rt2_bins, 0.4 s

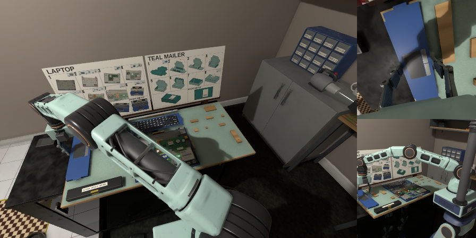R 521 478 35, 0 0 -100, 5 -100 0, 89. Base. Camera -1 117 685, 67 -16 -72, -23 -97 0

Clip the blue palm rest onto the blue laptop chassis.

0 105 112 146 128 128 124 108 128 128 128
